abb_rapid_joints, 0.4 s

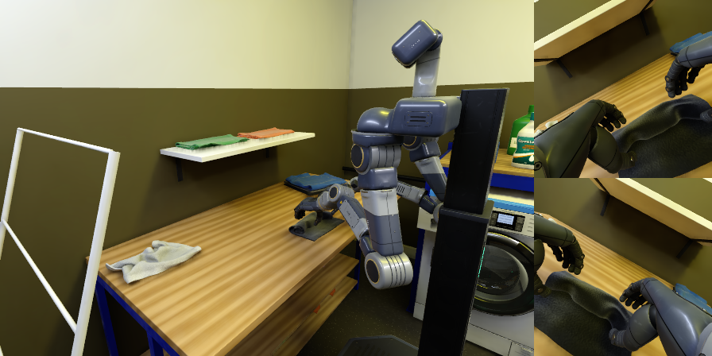R joints 25 -27 -29 127 6 -50 -9, 390 -97 869, 28 24 -93, 95 6 30, 50, tips 15 14 124, 21 80 126, 4 80 125, -12 80 122, -28 82 109. L joints -37 -15 0 123 -24 -57 43, 393 40 867, 29 -22 -93, -96 1 -30, 51, tips 15 -14 124, 21 -80 125, 4 -80 125, -13 -80 122, -28 -82 109. Torso joints 580. Base. Camera -195 950 1354, 64 -72 -28, -75 -66 -3
T_ROB_R: MoveAbsJ [25.0,-27.2,-28.7,127.0,6.3,-49.6,-8.5], vmax, fine, tool0;
T_ROB_R: g_MoveTo 50.3;
T_ROB_R: Set_thumb [15.2,14.3,124.3];
T_ROB_R: Set_index [21.0,79.8,125.7];
T_ROB_R: Set_middle [4.1,79.6,125.3];
T_ROB_R: Set_ring [-12.4,80.3,121.5];
T_ROB_R: Set_little [-27.6,81.8,109.4];
T_ROB_L: MoveAbsJ [-37.2,-15.5,0.3,122.6,-23.9,-56.5,42.7], vmax, fine, tool0;
T_ROB_L: g_MoveTo 50.7;
T_ROB_L: Set_thumb [15.0,-13.9,124.3];
T_ROB_L: Set_index [21.0,-79.6,124.9];
T_ROB_L: Set_middle [4.3,-79.5,125.4];
T_ROB_L: Set_ring [-12.8,-79.8,121.5];
T_ROB_L: Set_little [-27.6,-81.8,109.4];
Set_torso [579.7];
Set_base [0.0,0.0,0.0];

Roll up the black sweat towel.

T_ROB_R: MoveAbsJ [28.1,-12.6,-35.4,126.2,4.3,-71.3,1.4], vmax, fine, tool0;
T_ROB_R: Set_thumb [15.2,13.7,124.2];
T_ROB_R: Set_index [21.0,79.7,125.7];
T_ROB_R: Set_middle [3.9,79.3,124.9];
T_ROB_R: Set_ring [-12.6,79.6,121.4];
T_ROB_R: Set_little [-27.5,81.7,109.2];
T_ROB_L: MoveAbsJ [-34.8,-5.3,4.7,122.2,-10.0,-72.1,30.2], vmax, fine, tool0;
T_ROB_L: g_MoveTo 50.8;
T_ROB_L: Set_thumb [14.9,-13.8,124.3];
T_ROB_L: Set_index [21.0,-80.1,124.9];
T_ROB_L: Set_middle [4.4,-79.5,125.3];
T_ROB_L: Set_ring [-12.8,-79.9,121.5];
T_ROB_L: Set_little [-27.5,-81.3,109.2];
